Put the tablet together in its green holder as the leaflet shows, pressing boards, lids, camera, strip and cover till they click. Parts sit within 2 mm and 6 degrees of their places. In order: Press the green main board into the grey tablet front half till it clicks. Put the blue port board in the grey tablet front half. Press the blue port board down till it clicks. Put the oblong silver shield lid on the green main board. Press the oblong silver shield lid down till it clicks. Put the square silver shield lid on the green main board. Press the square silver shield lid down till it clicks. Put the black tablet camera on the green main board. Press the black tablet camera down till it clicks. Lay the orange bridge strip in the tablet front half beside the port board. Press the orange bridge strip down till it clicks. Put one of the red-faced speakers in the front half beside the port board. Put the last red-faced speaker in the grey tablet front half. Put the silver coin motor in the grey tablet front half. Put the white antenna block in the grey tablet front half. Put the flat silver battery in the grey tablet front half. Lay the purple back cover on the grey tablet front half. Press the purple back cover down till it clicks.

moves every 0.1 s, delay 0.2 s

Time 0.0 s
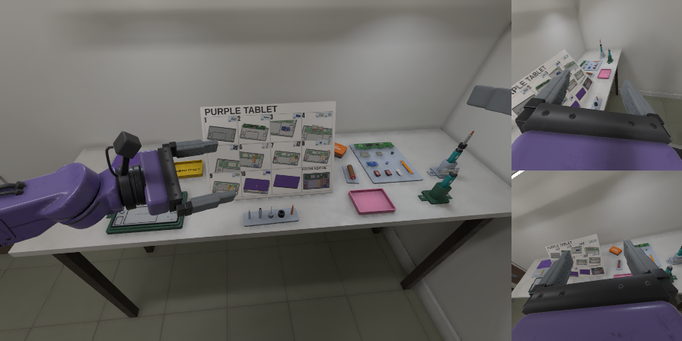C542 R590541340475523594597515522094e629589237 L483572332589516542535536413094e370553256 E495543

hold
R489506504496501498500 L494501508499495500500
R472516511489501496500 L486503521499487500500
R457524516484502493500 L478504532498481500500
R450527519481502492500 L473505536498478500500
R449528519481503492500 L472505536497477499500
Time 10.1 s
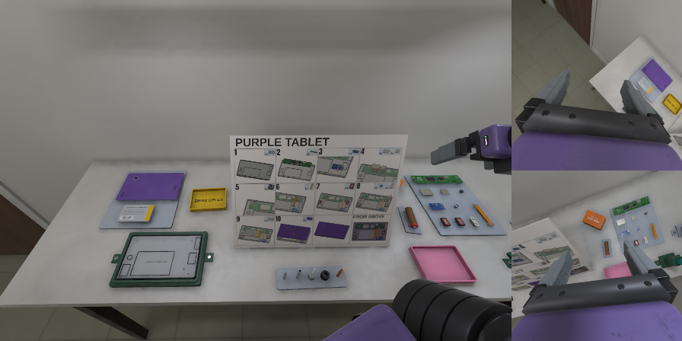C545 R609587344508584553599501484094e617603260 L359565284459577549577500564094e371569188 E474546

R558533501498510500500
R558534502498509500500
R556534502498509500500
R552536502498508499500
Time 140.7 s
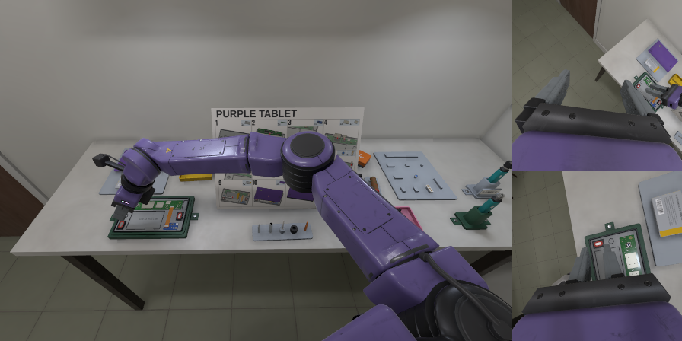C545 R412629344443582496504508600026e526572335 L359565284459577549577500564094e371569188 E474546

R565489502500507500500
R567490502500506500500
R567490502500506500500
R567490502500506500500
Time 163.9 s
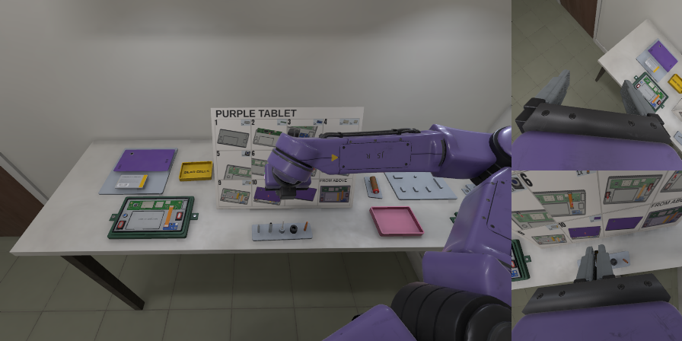C545 R508620352501591541600499501009e591561324 L359565284459577549577500564094e371569188 E474546

R433506508
R434509510
R434510512
R435511513
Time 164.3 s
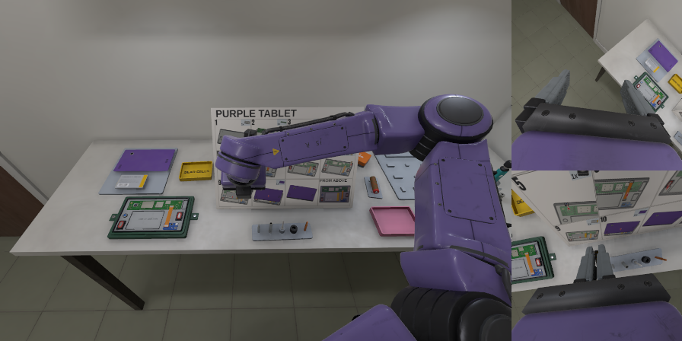C545 R484622355501591540600499501009e567557334 L359565284459577549577500564094e371569188 E474546

R435511513
R436512513
R439517513
R444523512
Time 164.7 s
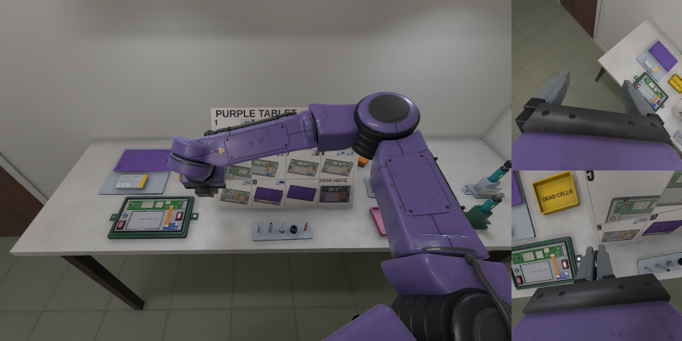C545 R462626359501592540600499501009e544559337 L359565284459577549577500564094e371569188 E474546

R455532511
R467538509
R482533506
R492522503
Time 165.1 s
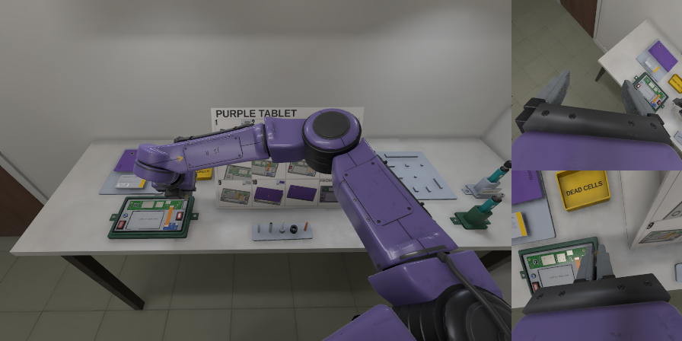C545 R445636363500592540600499501009e526567334 L359565284459577549577500564094e371569188 E474546

R499510502
R501504501
hold
hold
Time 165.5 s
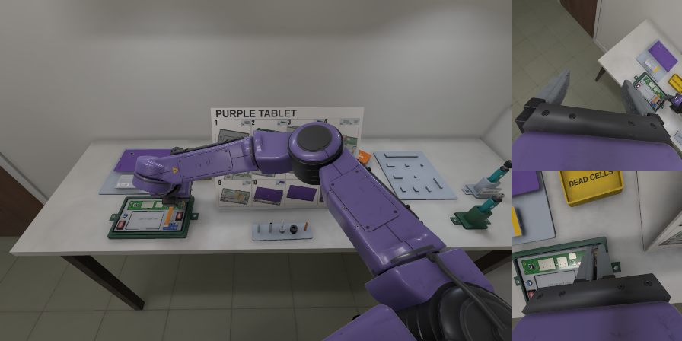C545 R443642364500591541600500501009e524571334 L359565284459577549577500564094e371569188 E474546

hold
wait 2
R499503500500501495500
R499506500500501491500
R499507500500500492500
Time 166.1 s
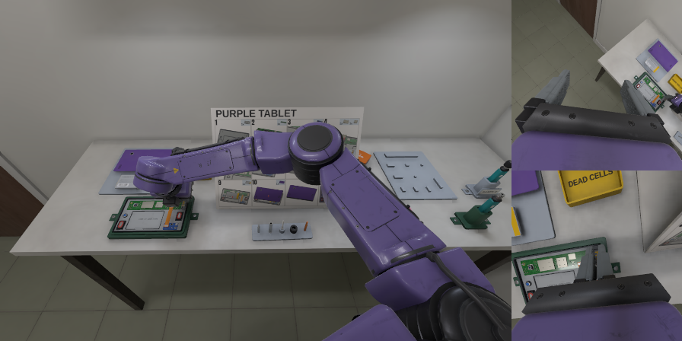C545 R443642364501591541600499501009e523571334 L359565284459577549577500564094e371569188 E474546

R499505500
R501503500500500499500
R501501500500500500510
R501500500500500500503
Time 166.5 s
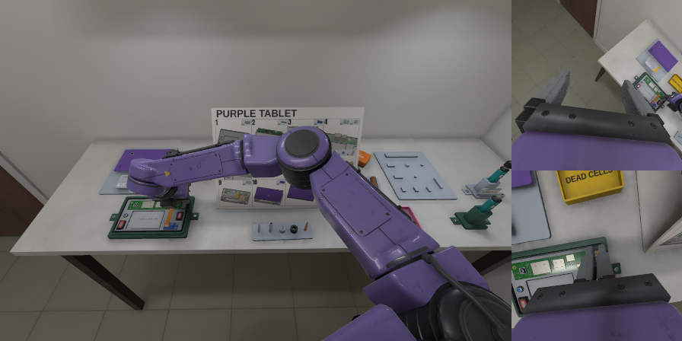C545 R443645364508591541600491501009e519572332 L359565284459577549577500564094e371569188 E474546

hold
hold
hold
R500497500
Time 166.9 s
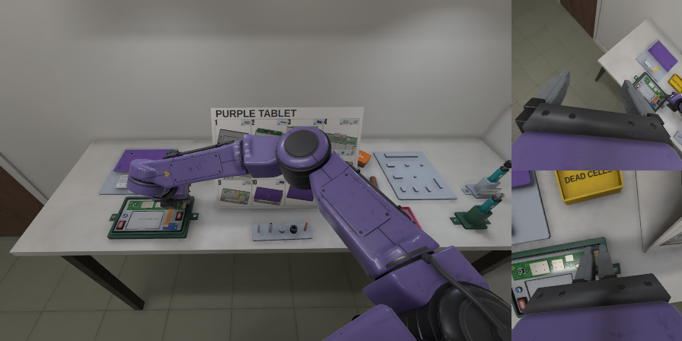C545 R443645364508591541600491501012e519572332 L359565284459577549577500564094e371569188 E474546

R500493500
R500491500
R500491500500500500528
R500494500
hold
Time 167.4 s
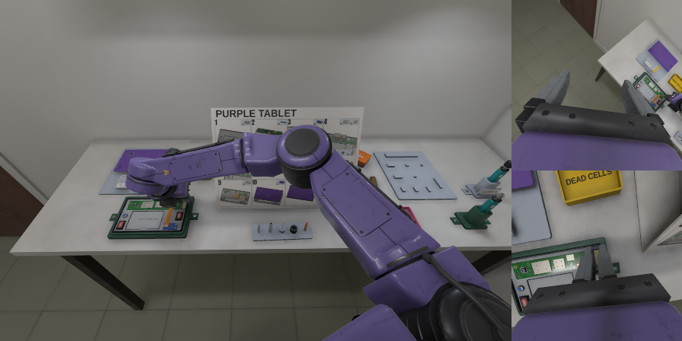C545 R442642364508591541600491501015e519570332 L359565284459577549577500564094e371569188 E474546

hold
hold
hold
R501479500 L506513518500504500500
R502457500 L512526537500507500500
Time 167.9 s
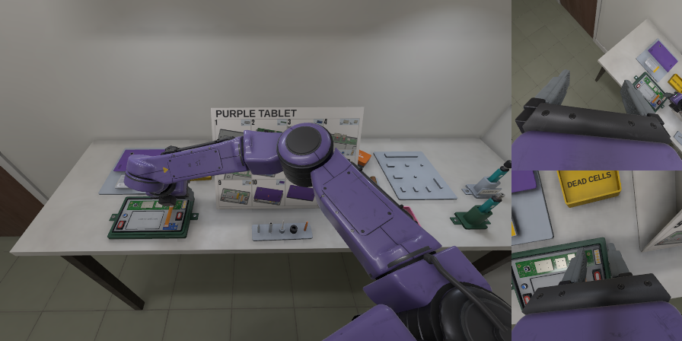C545 R442641364508591541600491501040e519570332 L359565284459577549577500564094e371569188 E474546

R504440501 L518537551500510500500
R506437501 L519538554500511500500
R506436501501500500500 L519538554501511500500
R506435501 L519538553501511500500
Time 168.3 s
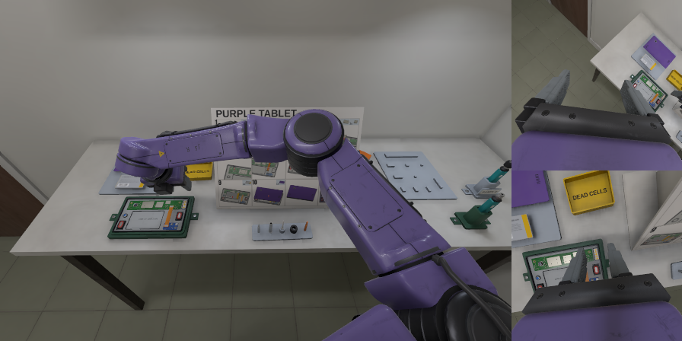C545 R444624364507591541600492501040e522560331 L363576299464577552583501556094e370564193 E474546

R506435500 L519539553501511500500
R506435501 L519539553501512500500
R507436501500499500500 L519538554501512500500
R507436501 L519538553501511499500
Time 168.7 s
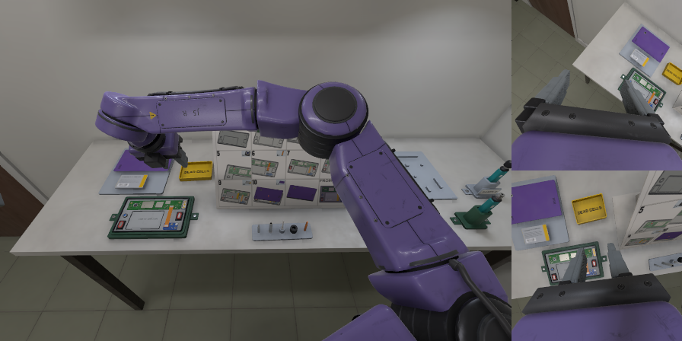C545 R446600364507591542600492501040e525548328 L370589318471577557589501545094e369558206 E474546

R507436500 L519538553500511499500
R508437500501500500500 L519538553500511500500
R516441502502499500500 L519538553501511500500
R528447503503499501500 L519538553501511500500
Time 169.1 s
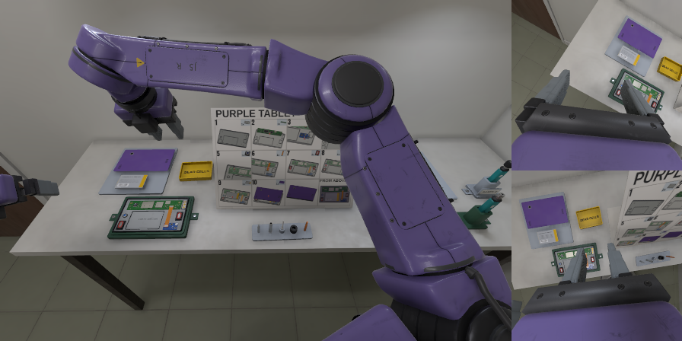C545 R448577364506591542600492502040e526538323 L376603337479577560595500532094e370555222 E474546

R543463505503498501500 L519538553501511500500
R555480506504497501500 L520538554501511500500
R562493507505496501500 L520538554501511500500
R565498507505496502500 L519538553501511500500
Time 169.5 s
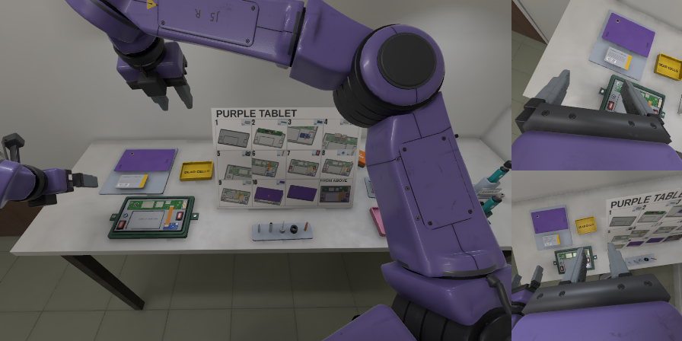C545 R461563366504589546600493504040e539530322 L383617356488577562598500519094e374559241 E474546

R565500506505497502500 L518538553501511500500
R564501506505497502500 L518537552501511500500
R564501506505497501500 L517536550501509500500
R564501507504496501500 L515534546501506500500
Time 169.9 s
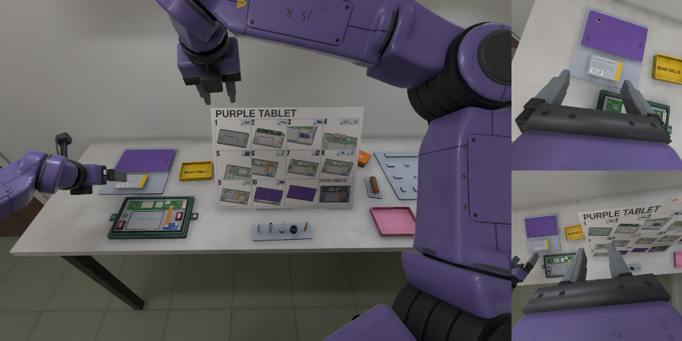C545 R484562368499585552600496508040e565532322 L389630375496577563600500506094e383569259 E474546

R564501506504496502500 L511526531
R564501506504497502500 L506518515
R564501505505497502500
R563500505505497502500
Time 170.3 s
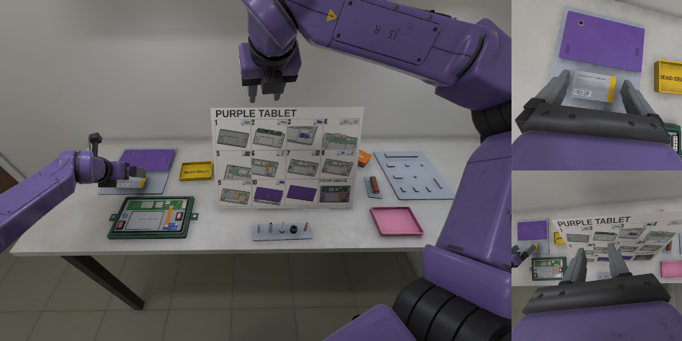C545 R507562370494582557599498513040e587541317 L393641387500577564600500501094e394579270 E474546

R563501506505496502500
R563502507504497502500
R562505507504497501500 L500501500
R556507505
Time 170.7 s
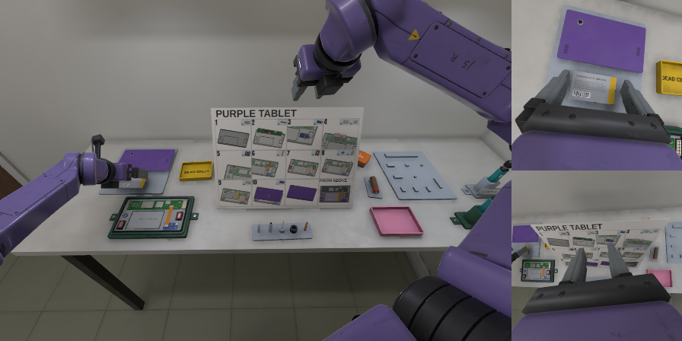C545 R529562372489578561598500518040e605556309 L393641387500577564600500501094e395580270 E474546

R537506503
R517504501
R504502501 L499500500
R500501500500500500500
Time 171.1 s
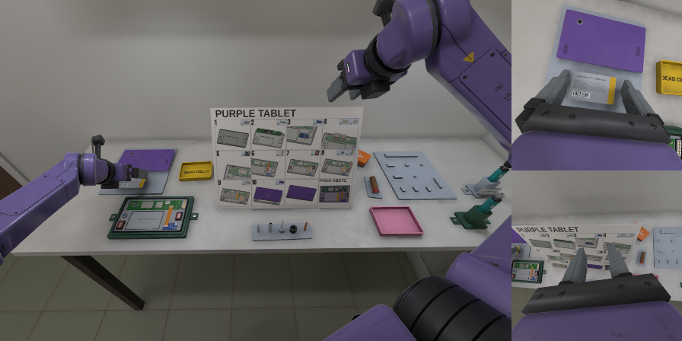C545 R544564374487577563598500520040e611568304 L393641387500577564600500501094e394580270 E474546

hold
hold
hold
hold
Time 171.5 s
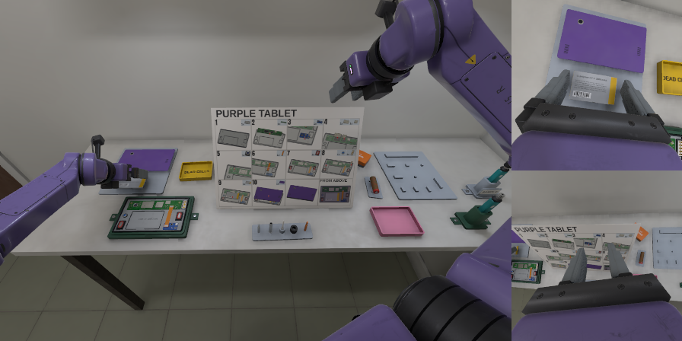C545 R544564374487577563598500520040e612568304 L393641387500577564600500501094e394580270 E474546

L500504500500500503500
L501508500500500505500
L502509500
L500508500
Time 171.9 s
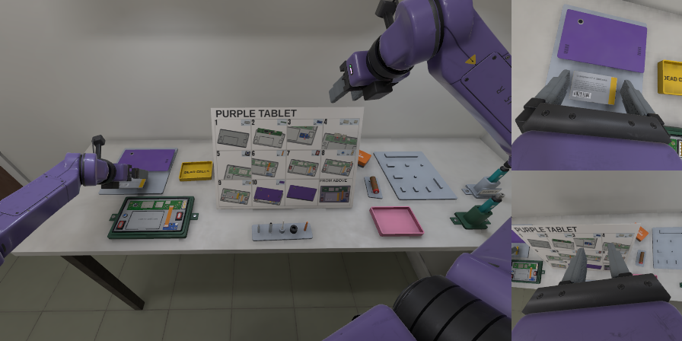C545 R544564374487577563598500520040e612568304 L394643387498577564600503501094e395580271 E474546

L498505500
L497503500
L497502500500500498500
R500500500 L498502500500500496500
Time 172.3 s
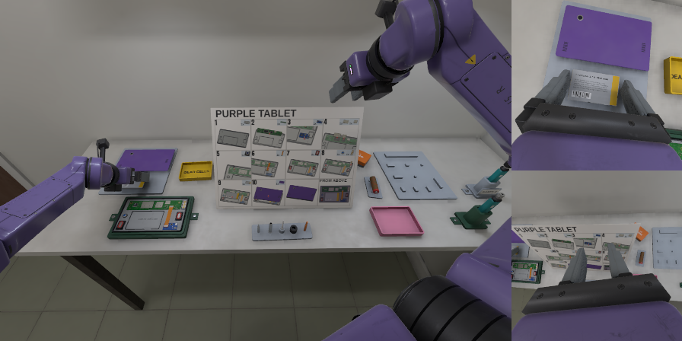C545 R544564374487577563598500520040e612568304 L393645387496577564600504501094e396581271 E474546

hold
hold
hold
hold
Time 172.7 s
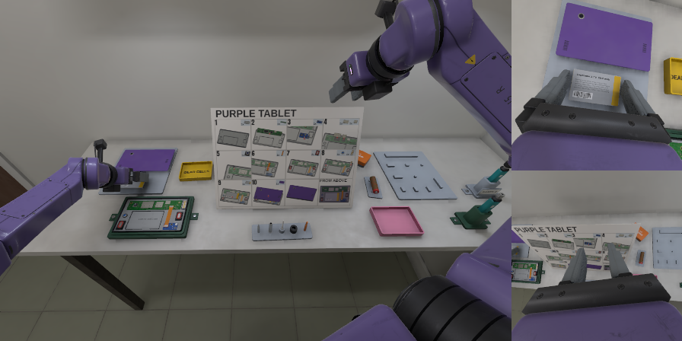C545 R544564374487577563598500520040e612568304 L393645387499577564600501501094e396582271 E474546

L500500500501500500494
hold
hold
hold
L500500499499500500496
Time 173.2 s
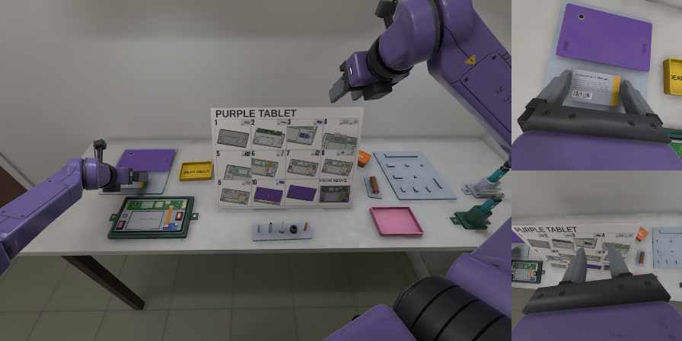C545 R544564374487577563598500520040e612568304 L393645387499576565600501501091e395582271 E474546

hold
L503494496
L507482489
L514476478
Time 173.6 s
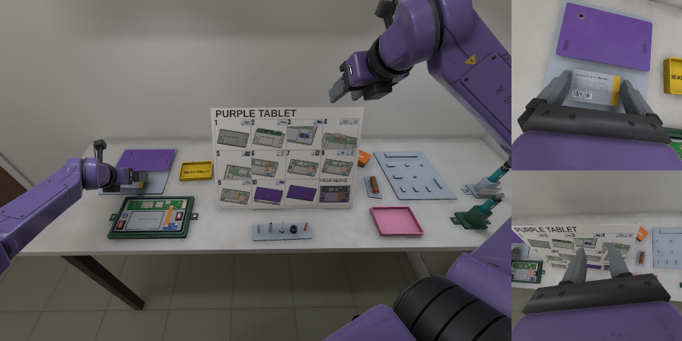C545 R544564374487577563598500520040e612568304 L393645387499577564600500501091e395582270 E474546

L523481464
L529491455
L532498451500500499500e474480469
L532500451e478486471
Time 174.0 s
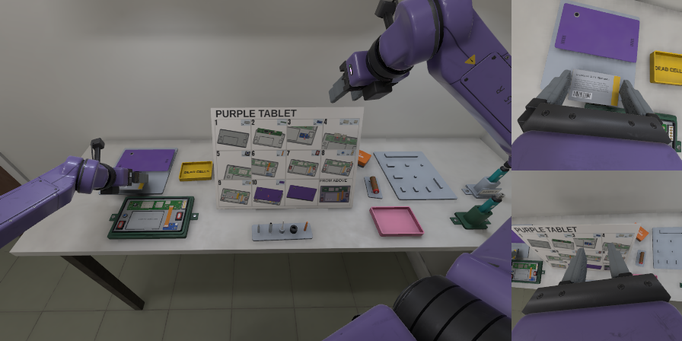C545 R544564374487577563598500520040e612568304 L400638377499576565600501501091e386572262 E474546

L532501451
L532502453
L530505455
L524508464
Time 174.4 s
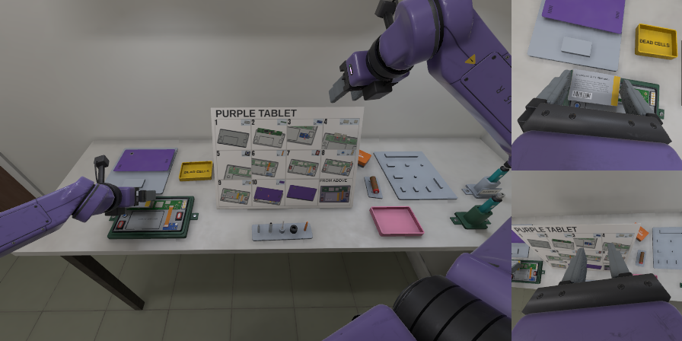C545 R544564374487577563598500520040e612568304 L411638359499576565600500501091e379567252 E474546

L513510479
L505510492
hold
hold
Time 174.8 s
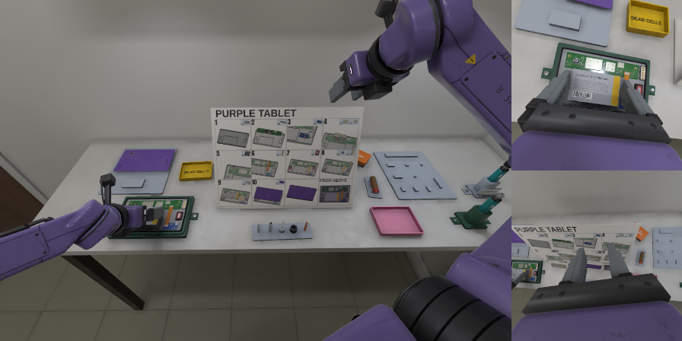C545 R544564374487577563598500520040e612568304 L417642350499576565600500501091e376567249 E474546

hold
hold
hold
hold
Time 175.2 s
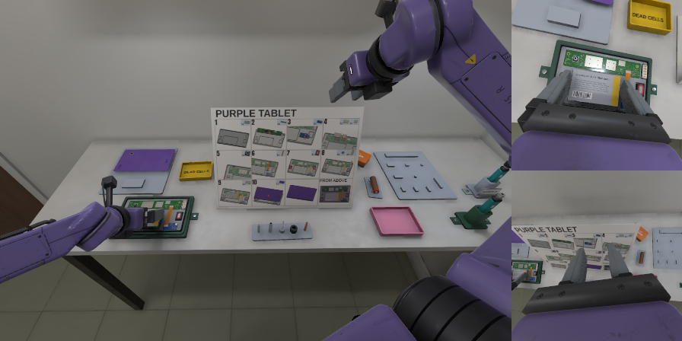C545 R544564374487577563598500520040e612568304 L417642350499576564600500501091e376567249 E474546

hold
L500503500
L499505500
L499507500
L499505500500501500500
hold
L500501500500500500510
